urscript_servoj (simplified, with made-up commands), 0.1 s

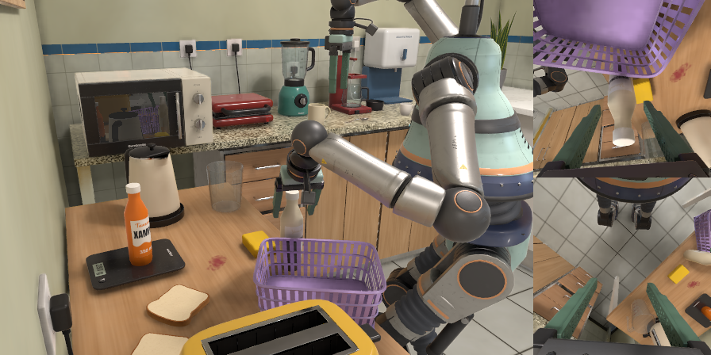R joints 139 10 -111 96 -42 79 -108, 348 0 382, 0 0 -100, 0 100 0, 80. L joints -31 49 39 127 82 -87 -41, 310 356 154, 31 -39 -87, 78 63 0, 69. Torso joints 319. Camera -65 1162 561, 45 -82 -35, -88 -48 0
right: servoj([2.4305, 0.1743, -1.9343, 1.6742, -0.7325, 1.3817, -1.8872])
right: rq_move(0)
left: servoj([-0.5436, 0.8557, 0.6754, 2.2099, 1.4280, -1.5254, -0.7092])
left: rq_move(36)
set_torso([0.319])

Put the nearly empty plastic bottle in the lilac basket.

left: servoj([-0.5060, 0.8479, 0.5132, 2.1812, 1.3287, -1.4233, -0.6955])
left: rq_move(49)
